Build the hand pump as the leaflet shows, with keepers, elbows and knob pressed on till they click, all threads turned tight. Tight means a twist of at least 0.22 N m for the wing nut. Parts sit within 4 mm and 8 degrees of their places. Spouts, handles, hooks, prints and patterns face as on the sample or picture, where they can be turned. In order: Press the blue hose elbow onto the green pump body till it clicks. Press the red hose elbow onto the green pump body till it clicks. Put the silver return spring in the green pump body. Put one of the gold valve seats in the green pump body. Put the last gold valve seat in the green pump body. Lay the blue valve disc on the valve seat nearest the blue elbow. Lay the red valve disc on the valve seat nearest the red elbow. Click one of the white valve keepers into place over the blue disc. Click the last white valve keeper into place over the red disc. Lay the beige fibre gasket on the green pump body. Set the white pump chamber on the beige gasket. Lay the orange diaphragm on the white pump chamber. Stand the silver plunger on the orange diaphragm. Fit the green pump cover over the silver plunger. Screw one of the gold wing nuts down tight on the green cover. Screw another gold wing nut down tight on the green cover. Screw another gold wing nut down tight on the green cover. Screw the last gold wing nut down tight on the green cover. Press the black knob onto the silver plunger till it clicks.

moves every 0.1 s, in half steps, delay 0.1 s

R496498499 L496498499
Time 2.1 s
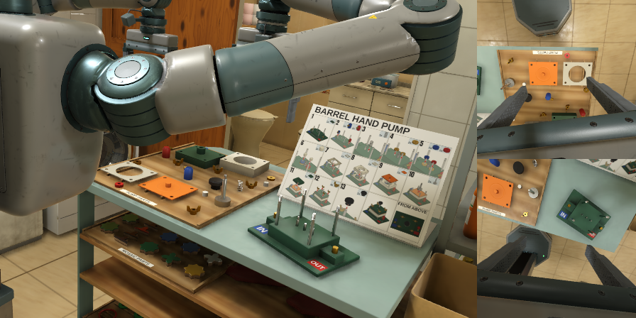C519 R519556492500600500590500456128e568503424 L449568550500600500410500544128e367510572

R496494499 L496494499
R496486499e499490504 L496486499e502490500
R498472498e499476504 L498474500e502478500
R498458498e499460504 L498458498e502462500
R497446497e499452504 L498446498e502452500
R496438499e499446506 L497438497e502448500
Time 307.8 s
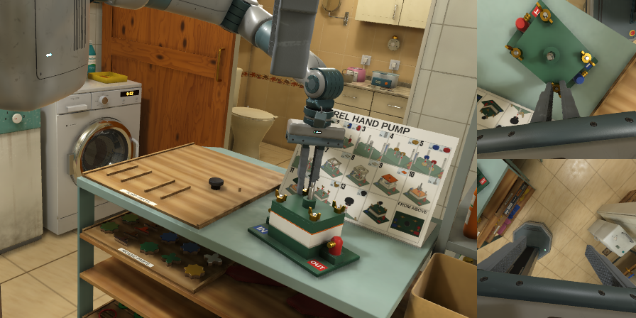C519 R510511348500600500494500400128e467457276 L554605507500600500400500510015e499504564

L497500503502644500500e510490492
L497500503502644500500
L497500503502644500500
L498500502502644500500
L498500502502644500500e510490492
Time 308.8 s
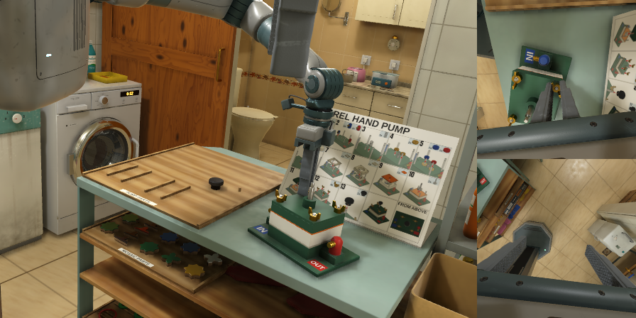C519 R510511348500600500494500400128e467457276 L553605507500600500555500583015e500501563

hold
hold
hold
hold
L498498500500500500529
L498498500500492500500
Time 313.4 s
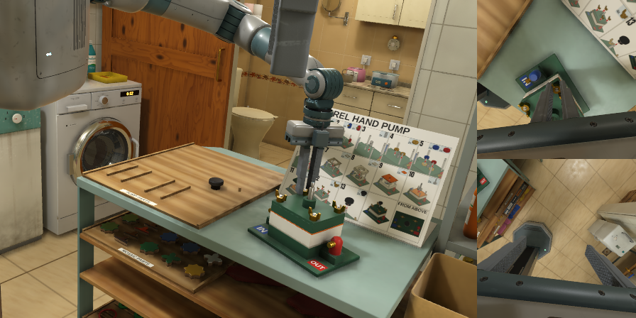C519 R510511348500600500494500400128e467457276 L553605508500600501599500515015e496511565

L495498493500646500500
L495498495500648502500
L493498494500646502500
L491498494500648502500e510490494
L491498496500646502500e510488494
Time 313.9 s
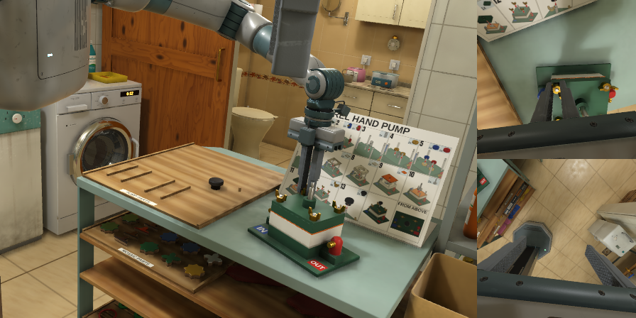C519 R510511348500600500494500400128e467457276 L554605507501600500562500422015e497509564

L490498498502648502500e510486494
L490498498502646502500e510492492
L490498500502648500500e507488495
L489498502502646500500
L489498504502646500500
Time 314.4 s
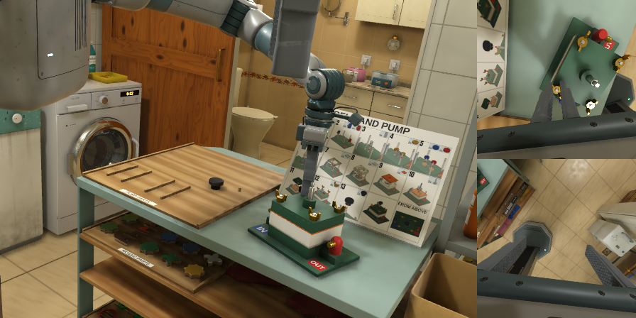C519 R510511348500600500494500400128e467457276 L554606506501600500462500407015e498507564

L491498504502646500500
L490498506502646500500
L492498506502646500500e507488495
L494498509502646500500e510484494
L496498509502646498500
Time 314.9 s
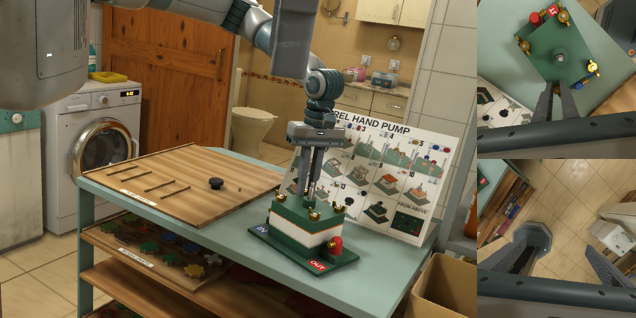C519 R510511348500600500494500400128e467457276 L554606506500600499401500487015e499505564

L498498510502648498500
L498498508502646498500
L500498508502646498500e508492494
L500498508502646498500e510488492
L503498507500646498500e510488492
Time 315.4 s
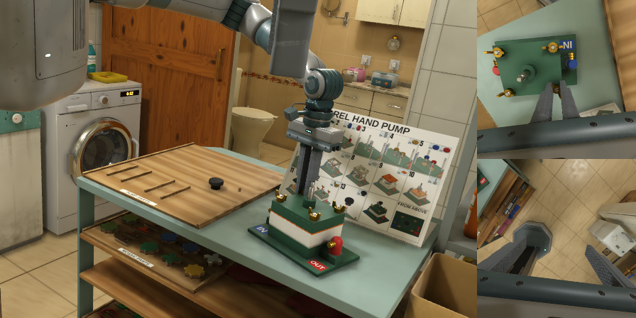C519 R510511348500600500494500400128e467457276 L553606506499600500441500580015e499503563

L503498505500646498500
L503498505500646498500
L503498503500636498500
L504498501500614498500
L502498498500582498500e508494494
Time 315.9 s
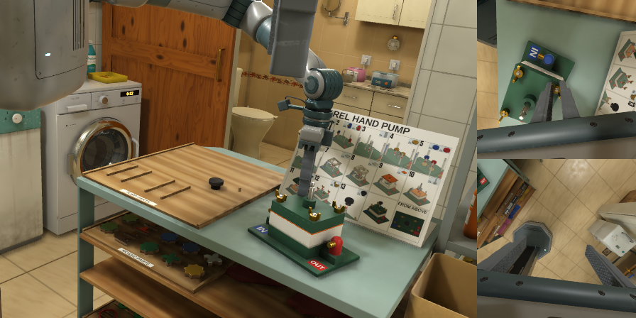C519 R510511348500600500494500400128e467457276 L553606507499600500540500592015e500501563

L502498498500546498500
hold
hold
hold
L498498500500500500500
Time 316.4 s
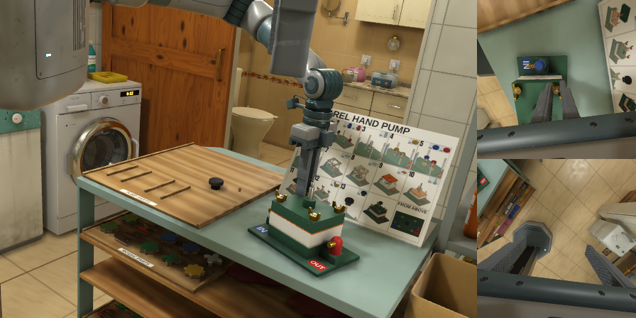C519 R510511348500600500494500400128e467457276 L553606508499600501569500572015e501500563

hold
hold
hold
L498498500500500500500
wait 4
L500498498500500500529
L501498496500494498500
L501498496500454498500
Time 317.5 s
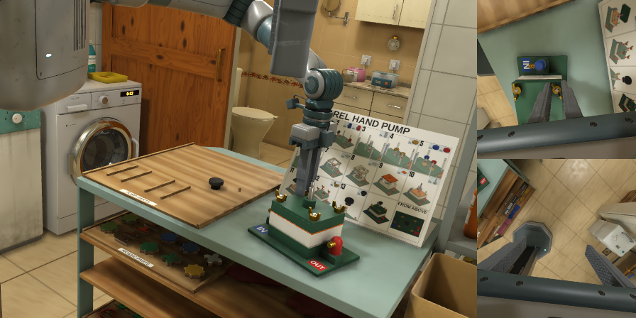C519 R510511348500600500494500400128e467457276 L553606507500600500569500572037e500500563

L498498498500408498500
L498498500498372500500
L498498502498360500500e498508502
L498498502498356500500
L498498500500356500500
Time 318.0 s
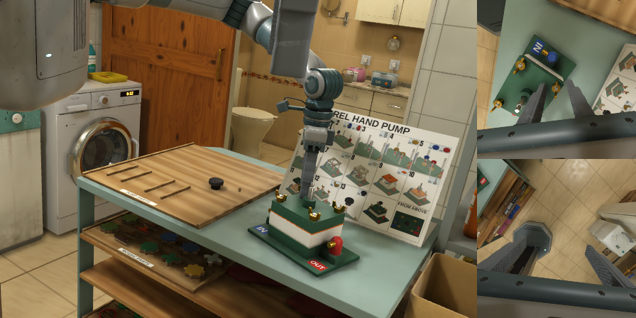C519 R510511348500600500494500400128e467457276 L553606507500600500503500600044e500502563

L498498498500356500500
L498498498500356500500e503508497
L498498500500356500500
L498498502500356498500
L498498500500356498500
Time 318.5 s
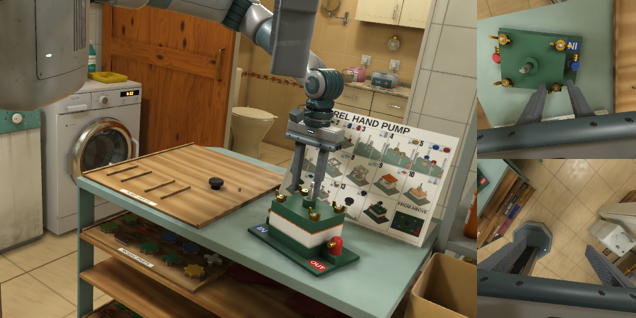C519 R510511348500600500494500400128e467457276 L553606507500600500414500551044e499503563

L498498500500356498500e500510498
L498498500500356500500
L498498502498356500500
L496500499498356500500e500510498
L498498500500356498500
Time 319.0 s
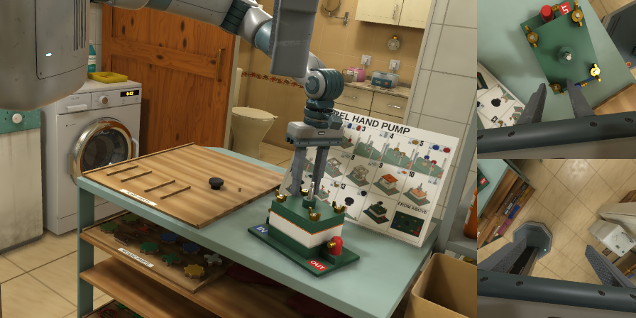C519 R510511348500600500494500400128e467457276 L553606507500600500413500450044e499506564

L498498500500362498500
L498498500500376500500
L498498502500400500500
L498498502500438500500
L498498502500470498460
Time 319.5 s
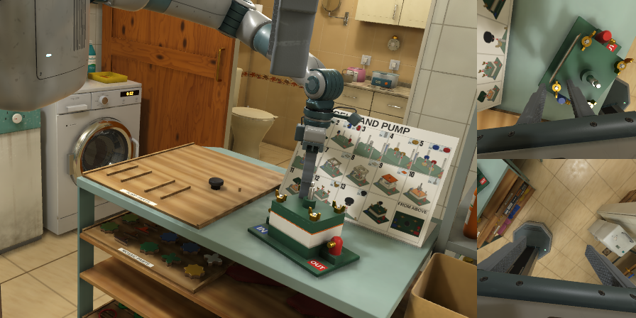C519 R510511348500600500494500400128e467457276 L553606507500600500486500401044e498508564

L498498500500492498460
L498498500500498500461
hold
L498498502500514500500
L498498502500558500500e507490495
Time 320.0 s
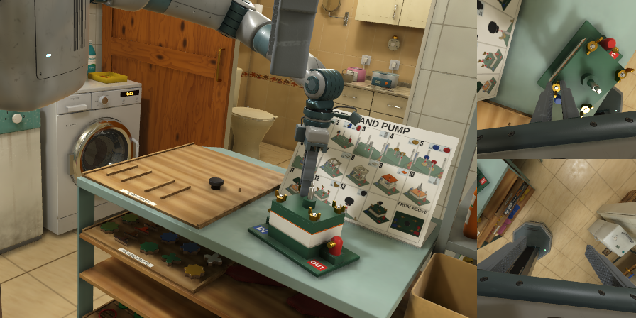C519 R510511348500600500494500400128e467457276 L553606507500600500494500400016e497508564

L498498502500602500500
L498498502500632500500
L498498502500642500500
L498498502500644500500e507490495
L498498500500644500500
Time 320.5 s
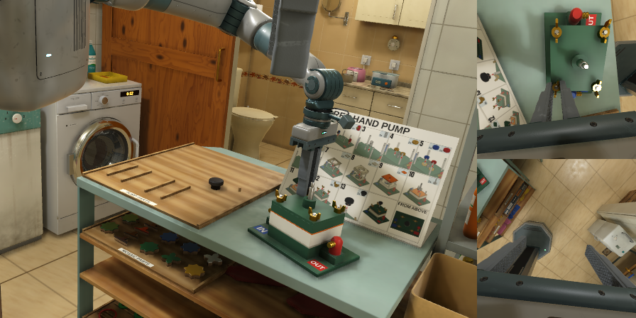C519 R510511348500600500494500400128e467457276 L553606507500600500425500434016e498507564

L498498500502644500500
L498498500502644500500e510490492
L496498499502644500500
L496498499500644500500
L496498499500644500500
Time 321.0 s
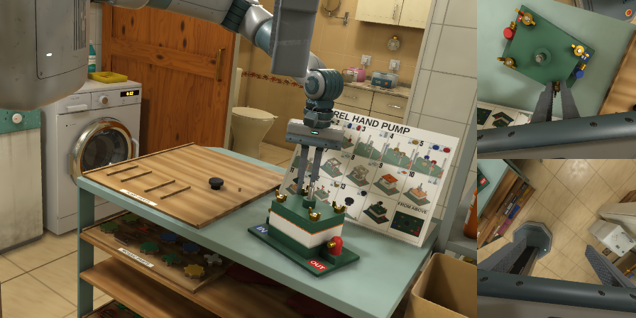C519 R510511348500600500494500400128e467457276 L554606507500600500405500533016e499504563

L496498501500644502500e510492492
L496498501500644502500
L494498501502644500500
L494498501502644500500e510490492
L494498501502644500500
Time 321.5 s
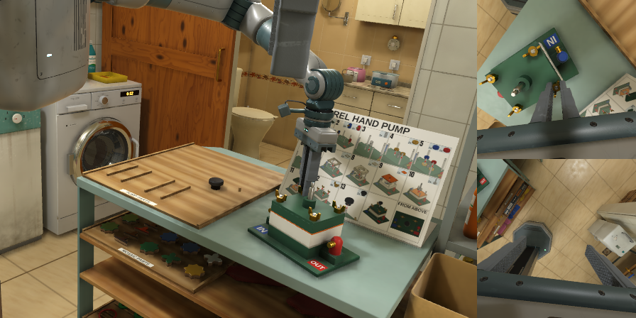C519 R510511348500600500494500400128e467457276 L554606507501600500482500598016e500503563

L494498501502630502500
L493498503502596500500
L493498503502560500500
hold
L498498500500486500500
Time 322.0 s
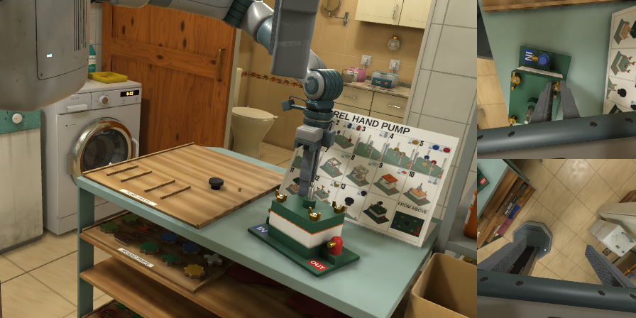C519 R510511348500600500494500400128e467457276 L554606507501600500553500585016e500501563

hold
L498498500
hold
hold
L498496500500498500529
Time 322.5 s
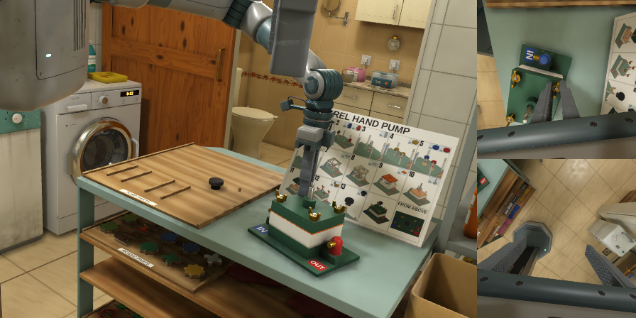C519 R510511348500600500494500400128e467457276 L554606507501600500546500589015e500501563

L498496500500490500500
L498496500500452502500
L498498500500408502500
L498498500500372500500e503506497
L498498500500360500500
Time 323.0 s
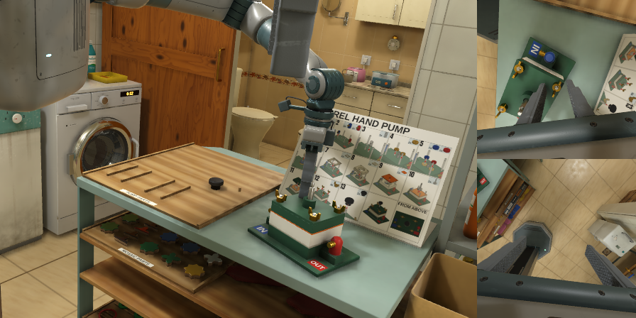C519 R510511348500600500494500400128e467457276 L554606507500600500516500599044e500502563

L498498502500356500500
L498498502500356500500
L498498502500356500500e498508502
L498498500500356500500
L498498500500356500500
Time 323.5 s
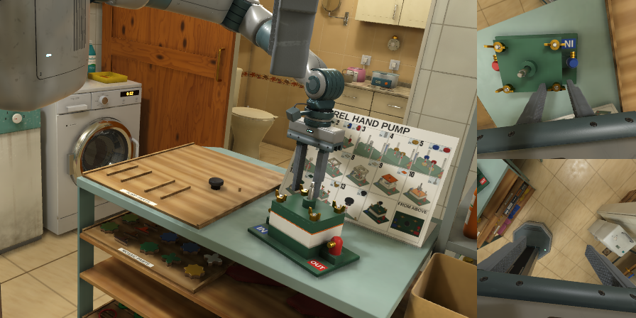C519 R510511348500600500494500400128e467457276 L554606507500600500422500563044e499504563

L496498499500356500500e500508498
L498498500500368498500
L498498500500390498500
L498500500500424500500
L496498499500458500500
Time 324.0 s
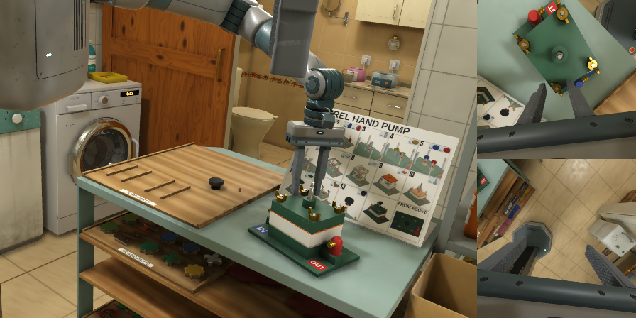C519 R510511348500600500494500400128e467457276 L554606507500600500404500473044e499505564

L498498500500484500460
L498498500500496500460
L498498500500500500474
hold
L498498500500512500500
L498498500500534500500
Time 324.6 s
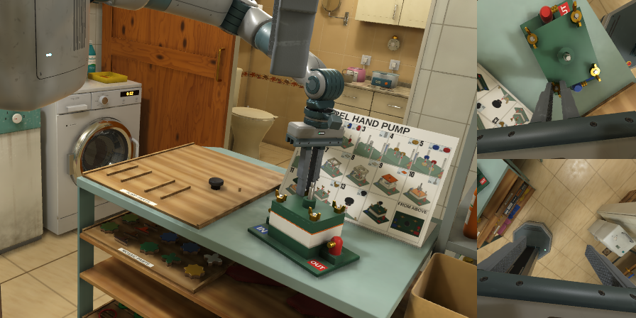C519 R510511348500600500494500400128e467457276 L554606507500600500408500461016e499506564

L498498500500556500500
L498498500500568500500
L498498500500568500500e505492497
L498498500500488500500
hold
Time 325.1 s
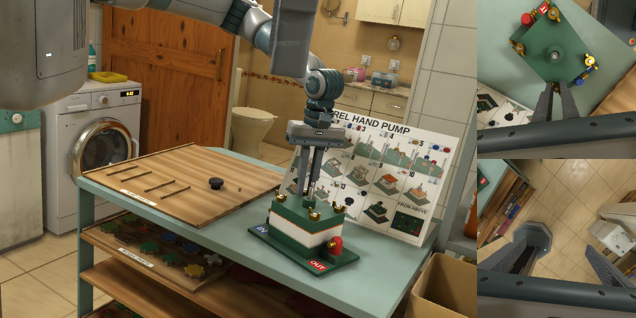C519 R510511348500600500494500400128e467457276 L554606507500600500400500494016e499505564

hold
hold
hold
L498498502500480500500
L498498502500464498500
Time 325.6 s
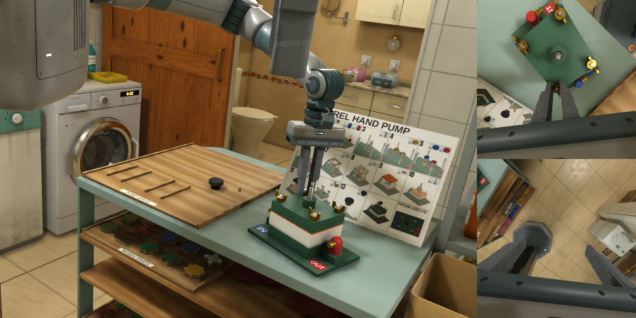C519 R510511348500600500494500400128e467457276 L554606507500600500402500481016e499505563

L498498502500450500500
L498498502500448500500
L498498502498462500500
hold
L498498500
